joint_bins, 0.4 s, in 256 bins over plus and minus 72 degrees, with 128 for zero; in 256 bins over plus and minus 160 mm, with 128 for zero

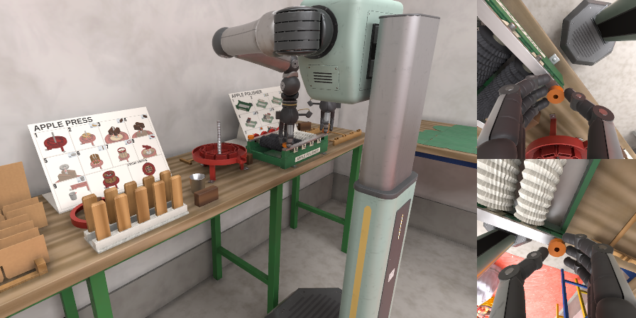R joints 99 85 -120 128 -72 -13 -167, 329 -406 116, 0 0 -100, 46 -89 0, 27, tips 0 -22 145, 23 18 147, 0 22 147, -23 19 147. L joints 88 -8 -107 104 -74 -6 159, 328 -100 114, 0 1 -100, -73 68 1, 25, tips 0 21 145, 23 -18 146, 0 -22 147, -23 -19 146. Torso joints 830. Base. Camera -423 928 499, 67 -66 -34, -70 -71 -1

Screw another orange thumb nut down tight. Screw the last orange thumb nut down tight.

128 127 126 127 129 128 156 16 128 141 122 128 120 125 128 120 125 128 121 125 130 127 125 128 131 129 102 14 128 113 121 128 135 126 128 139 125 128 135 125 130 128 128 128
